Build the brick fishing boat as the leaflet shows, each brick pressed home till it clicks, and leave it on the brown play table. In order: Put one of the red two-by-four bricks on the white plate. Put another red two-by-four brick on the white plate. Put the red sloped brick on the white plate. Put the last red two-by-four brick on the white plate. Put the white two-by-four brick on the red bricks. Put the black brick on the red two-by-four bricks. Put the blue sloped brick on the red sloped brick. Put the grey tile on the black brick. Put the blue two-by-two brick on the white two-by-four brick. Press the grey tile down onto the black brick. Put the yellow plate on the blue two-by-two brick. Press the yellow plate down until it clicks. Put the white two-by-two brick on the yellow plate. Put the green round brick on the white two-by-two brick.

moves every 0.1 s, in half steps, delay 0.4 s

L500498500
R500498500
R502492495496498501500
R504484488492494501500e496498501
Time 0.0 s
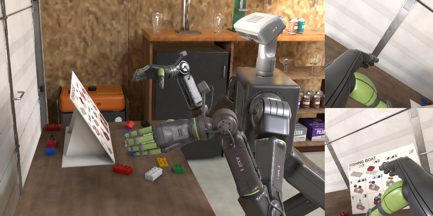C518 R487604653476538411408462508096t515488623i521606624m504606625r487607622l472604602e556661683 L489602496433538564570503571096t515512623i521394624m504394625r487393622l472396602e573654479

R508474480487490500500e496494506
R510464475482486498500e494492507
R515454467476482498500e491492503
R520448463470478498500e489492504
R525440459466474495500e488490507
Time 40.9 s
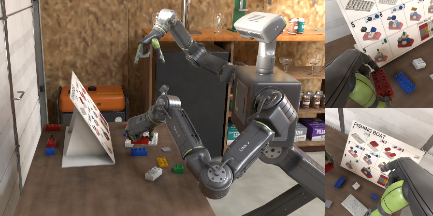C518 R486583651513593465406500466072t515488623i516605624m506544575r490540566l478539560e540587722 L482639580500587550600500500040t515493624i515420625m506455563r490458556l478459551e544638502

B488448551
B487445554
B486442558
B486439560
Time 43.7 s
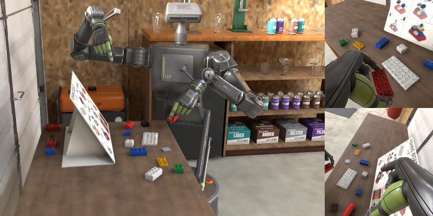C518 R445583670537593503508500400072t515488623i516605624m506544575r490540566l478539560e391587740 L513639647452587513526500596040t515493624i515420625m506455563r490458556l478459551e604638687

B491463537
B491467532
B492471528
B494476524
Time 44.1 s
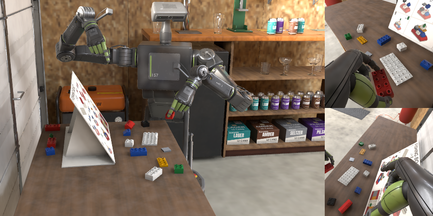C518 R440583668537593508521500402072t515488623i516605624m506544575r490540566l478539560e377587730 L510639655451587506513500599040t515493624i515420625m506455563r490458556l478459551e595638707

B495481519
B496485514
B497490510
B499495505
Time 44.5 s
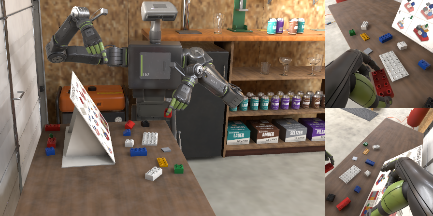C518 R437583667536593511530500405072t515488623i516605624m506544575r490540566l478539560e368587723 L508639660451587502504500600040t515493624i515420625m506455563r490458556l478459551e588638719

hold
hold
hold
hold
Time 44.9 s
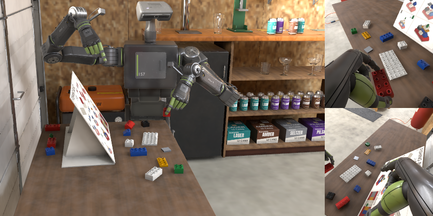C518 R436583666535593512533500406072t515488623i516605624m506544575r490540566l478539560e366587720 L507639662451587500501500600040t515493624i515420625m506455563r490458556l478459551e586638724

hold
R484500485500502500500t500511501i499490501 L489508483
R464504466500506500500t500512501 L478520457
R442510447501510502500t500507501i500492501 L465532434500498500500
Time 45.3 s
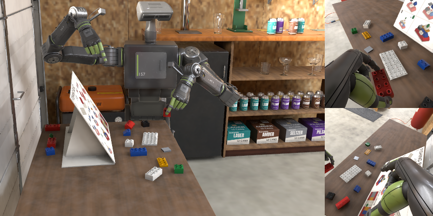C518 R436583666535593512533500405072t515488623i516605624m506544575r490540566l478539560e365587720 L507639661450587500501500600040t515493624i515420625m506455563r490458556l478459551e585638723

R428512437499512503500t500505500i500495500 L458538422
R419508436498510501500t500506501i500492501m500500499l501500499 L458540422
R414502440498510501500t500503500i500498500m500499500l501500500 L464536430497498499500
R410500448501510502500 L476532451
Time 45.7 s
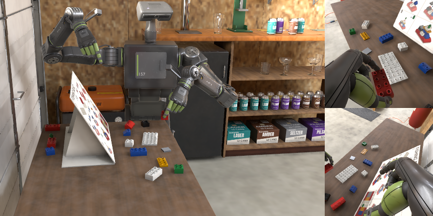C518 R429584659536593511529500404056t515498624i515595625m506544575r490540566l478539560e365588720 L503643653450587501501500600040t515493624i515420625m506455563r490458556l478459551e580639719

R412506451501510502500 L487530471
R423528452498508501500e500502500 L496518489
R438556453499506503500
R454576457499506503500 L501498502
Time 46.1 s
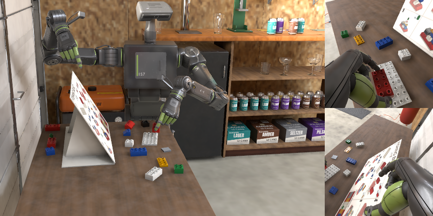C518 R410586645536593508521501402050t515502625i515591625m506543574r490540566l479539560e366589719 L495652638451587500500500600040t515493624i515420625m506455563r490458556l478459551e569640713

R470590458
R479596461
R486596462499500503500
R489596464
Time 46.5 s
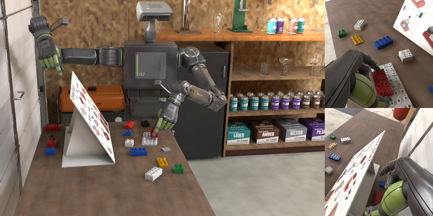C518 R396597635536593507517501401051t515501625i515592625m506543575r490540566l479539560e366591719 L494654637451587500500500600040t515493624i515420625m506455563r490458556l478459551e568641713

R491598465
R492598467498498501500
R495598468499496503500e518530480
R496592472499496503500e520526480
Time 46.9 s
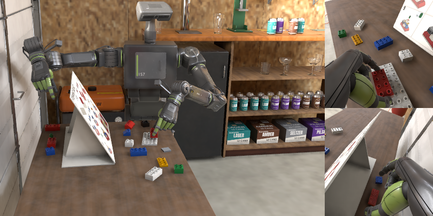C518 R392618626535594506516501401051t515501625i515592625m506543575r490540566l479539560e366599717 L494654637451587499500500600040t515493624i515420625m506455563r490458556l478459551e568641713

R497582480498496501500
R498566490
R501548497500498500500
R501522502
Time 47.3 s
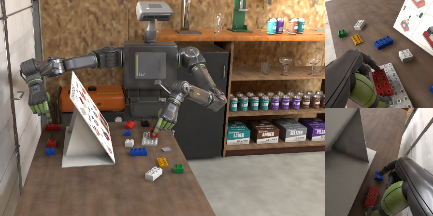C518 R390640619534594507519500402051t515501625i515592625m506543575r490540566l479539560e370606713 L494654637451587499500500600040t515493624i515420625m506455563r490458556l478459551e568641713

R503504501
R503496501
hold
hold
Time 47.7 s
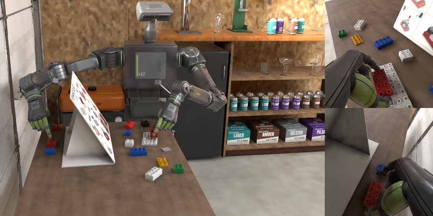C518 R389651617534594507520500402051t515501625i515592625m506543575r490540566l479539560e372610712 L494654637451587499500500600040t515493624i515420625m506455563r490458556l478459551e568641713

hold
R501494504
R503492503
R503494503
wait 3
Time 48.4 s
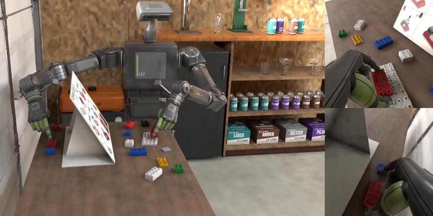C518 R390651617534594507520500402051t515501625i515592625m506543575r490540566l479539560e372610712 L494654637451587499500500600040t515493624i515420625m506455563r490458556l478459551e568641713

R499514503499500503500t500504500i500494500 L501502502
R499532503 L501506502501500502500
R499538503t500504500i500495500 L501510502
R501532502t500504500i500495500 L500508500
R503518503t500504500i500495500 L503506501
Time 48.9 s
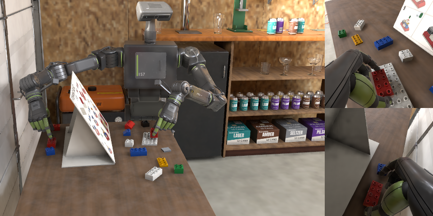C518 R390652617533594507520500402050t515502625i515591625m506543575r490540566l479539560e372611712 L494655637451587499500500600040t515493624i515420625m506455563r490458556l478459551e568641713

R503506503t500504500i500499500 L503504501
Rt500499500i500499500 L503502503
R501498502t500505500i500493500m500500499r500500499l500500499 L499500503
Rt500511500i501487500m500500497r500500497l500500497 L500500500
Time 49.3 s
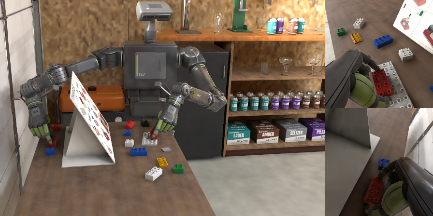C518 R389659617533594507520500402041t515507625i515584625m506543575r490540566l479539560e372614712 L494657637450587500500500600040t515493624i515420625m506455563r490458556l478459551e567642714

Rt500515499i501485499
Rm500500497r500500497l501500497 L503500501
Rt501516499i501485498m500500497r500500497l501501497 L503502503
Rm500500497 L503504501
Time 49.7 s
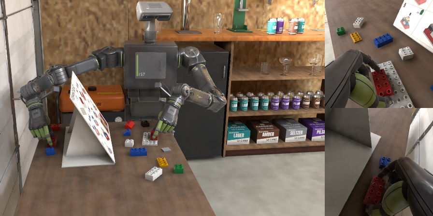C518 R389659617533594507520500402040t515508624i515583625m506543574r490540565l479539559e373614712 L494657637450587500500500600040t515493624i515420625m506455563r490458556l478459551e567642714

Rt501515499m500500497r500500497l500500498 L501506502
Rm500500497r500501497l500500498
hold
Rm500500497r500501498l500501498
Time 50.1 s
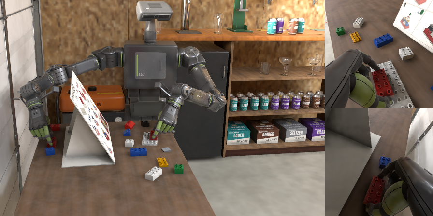C518 R389659617533594507520500402039t515508625i515582625m506543570r490540561l479540555e373614712 L494657636450587500500500600040t515493624i515420625m506455563r490458556l478459551e567642714

hold
L501506502t500479498i502518497r500499500
Rm500501498r500501499l500501499 L499512503t501465494i504531492m500500501
L499520503t502455489i505540487
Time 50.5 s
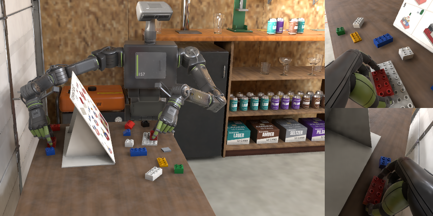C518 R389659617533594507520500402039t515508625i515582625m506543565r490541558l478540552e373614712 L494658636450587500500500600041t515493624i515420625m506455563r490458556l478459551e567642714

L499526503t502455489i504540487
Rm500501499r499501499 L499528503t501454489i500541486m500500499
L494526502i491541485
L488528502t502455489i494541486r500500499
hold
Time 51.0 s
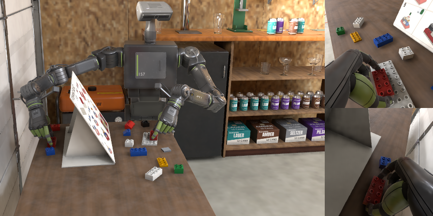C518 R389659618533594507520500402040t515508625i515582625m506544563r490542557l478542551e373614712 L494659636450586499500500600039t517492624i525421625m506455564r490457556l478459551e567643715

L496530501
L507532502
L514528503
L514522503
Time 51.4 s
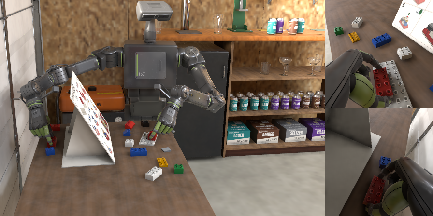C518 R390659618533594507520500402040t515508625i515582625m506545563r490542556l478542551e373614712 L492658636449586499501501600039t511491624i515420625m506455563r490457556l478459551e566643714

L510512503
L508506504
L506502504
hold
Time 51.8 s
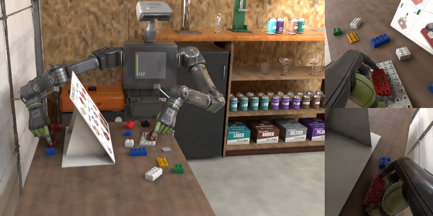C518 R389659618533594507520500402040t515508625i515582625m506545563r489542556l478542551e373614712 L493659636449586500501501600039t515492624i513420625m506455563r490457556l478459551e567643715

hold
hold
R501470504500502500500 L503500503t501476497i503522496
R500440506500504500500 Lt500501500i500501500
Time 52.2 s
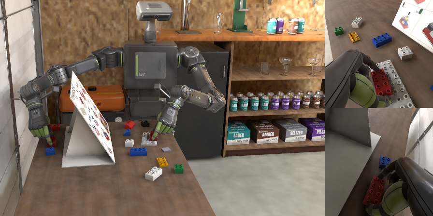C518 R389659617533594507520500402040t515508625i515581625m506545563r489542556l478542551e373614712 L493659636450587500500501600039t515492624i513420625m506455563r490457556l478459551e567643715

R500408513500506500500 L503498503t500502500i500498500
R499394520500508500500e477454519 L503494503t500504500i500496500
R498386522500510500500 L504472505t500507499i500490500m500501503r500501502l500501502
R496384525500510500500 L508450510t500514499i501481500m500501506r500503503l500501504e511476490
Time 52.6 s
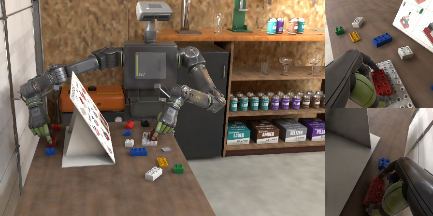C518 R389652618533594506518500402040t515508625i515581625m506545563r489542556l478542551e371612713 L494659636450587500500500600042t515494624i513419625m506455563r490457556l478459551e567643715

R499386526500510500500 L530448534t500509500i501486500m500500507r500502506l500501503
R501386525500508500500 L554456561t500504500m500500506r500501504l501501505
R506386528500508500500 L569468577i501500500m500500505r500500503
R513386529500506500500 L572476580m500500504r500500502l501501504
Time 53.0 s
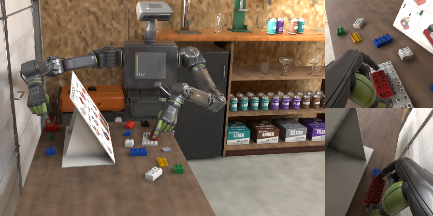C518 R388631622533594504512500401040t515508625i515581625m506545562r489542556l478542551e367602717 L494654637450587500500500600055t515502624i513408625m506456565r490459558l478459553e568641714

R520390531500506500500 L573480584t500499500r500500502l500500502
R530396534500504500500 L571480583r500500502
R549408540500504500500 L571480583m500500501r500500502l500500501
R569424543500504500500e504468500 L570480581503502501500r500500502
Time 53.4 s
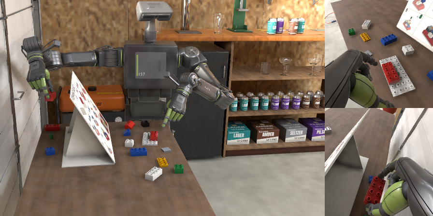C518 R389606627533594502506500400040t515508625i515581625m506545562r489542556l478542551e366594718 L507646651450587499499501600062t515506624i515401625m506456573r490460563l479461558e582640722

R588454542e501482504 L569480577
R601484542e502496499 L562482569
R605512536e501506497 L548486555
R604530532 L533490539
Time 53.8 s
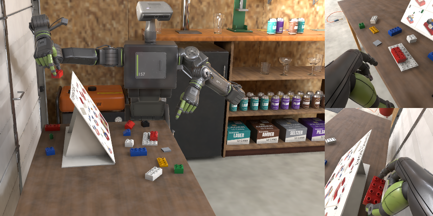C518 R399587635534594500503500400040t515508625i515581625m506545562r489542556l478542551e367587718 L522642669450587499499500600061t515505624i515401625m506456574r490460565l479461560e598637738

R598544530 L518494521
R596550529499496498500
R593554527500494500500
R593560526500494500500
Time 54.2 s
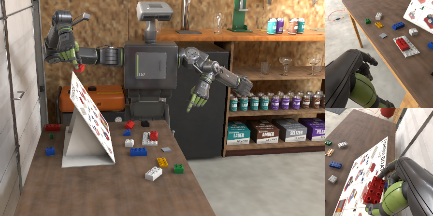C518 R421588643533594500502500400040t515508625i515581625m506545562r489542556l478542551e368587717 L533639680450587500500500600061t515505624i515401625m506456574r490460566l479461560e608630752

R591562526500494500500e516514479
R586566526500492500500e518514479
R584568525499492498500
R581572523499492498500
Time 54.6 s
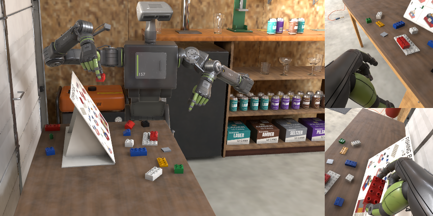C518 R441600649533594501506500400040t515508625i515581625m506545562r489542556l478542551e370591714 L534639681450587500500500600061t515505624i515401625m506456574r490460566l479461560e609630753

R581574523500490500500
R579574522500490500500
R572572521500490500500
R560570518500492500500
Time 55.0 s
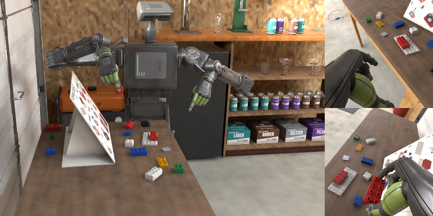C518 R460616654534594503511499401040t515508625i515581625m506545562r489542556l478542551e375596708 L534639681450587500500500600061t515505624i515401625m506456574r490460566l479461560e609630753

R536560512500494500500e519524487
R515548507 Le503494501
R501526504
hold
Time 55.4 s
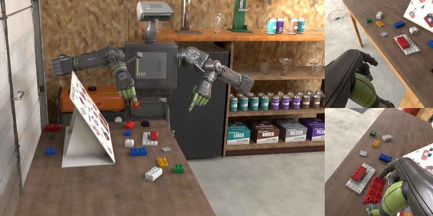C518 R475632658533594506518500402040t515508625i515581625m506545562r489542556l478542551e382603702 L534639681450587500500500600061t515505624i515401625m506456574r490460566l479461560e609630753

hold
hold
hold
hold
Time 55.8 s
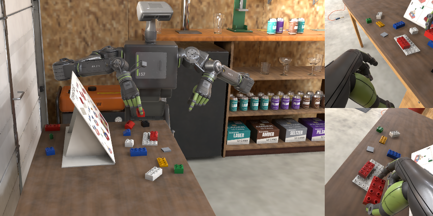C518 R477639659533594507520500402040t515508625i515581625m506545562r489542556l478542551e383605702 L534639681450587500500500600061t515505624i515401625m506456574r490460566l479461560e609629754

R498498501
R496498500 L496498501
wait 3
B500502498
B501506491
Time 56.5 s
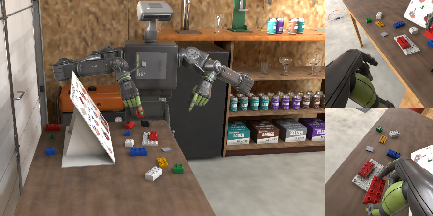C518 R477639659533594507520500402040t515508625i515581625m506545562r489542556l478542551e383605702 L533639681450587500500500600061t515505624i515401625m506456574r490460566l479461560e609629753

L501498502 B502513480
B503521469
B503528460
B504534452
B506539443
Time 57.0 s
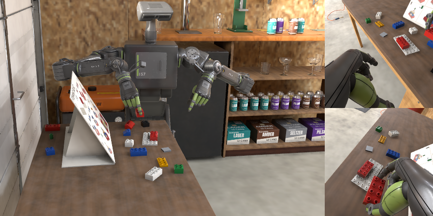C518 R476639659533594506518500402040t515508625i515581625m506545562r489542556l478542551e383605704 L533639680450587501502500600061t515505624i515401625m506456574r490460566l479461560e611629750

B507544436
B508548430
B508551425
B509553421
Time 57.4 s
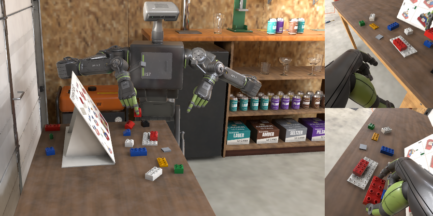C518 R474638660534594502505500400040t515508625i515581625m506545562r489542556l478542551e388605718 L533639674451587507514500599061t515505624i515401625m506456574r490460566l479461560e619629731

B510555420
R500500500 B510556419
B509555419
B509553422
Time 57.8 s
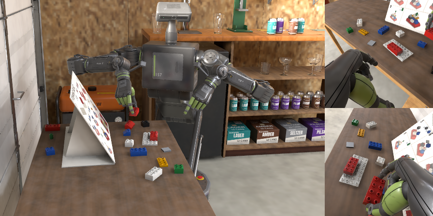C518 R470638662533594494484500401040t515508625i515581625m506545562r489542556l478542551e398605738 L530639663453587518535500594061t515505624i515401625m506456574r490460566l479461560e627629699

B509551426
B508548429
B507544435
B506539443
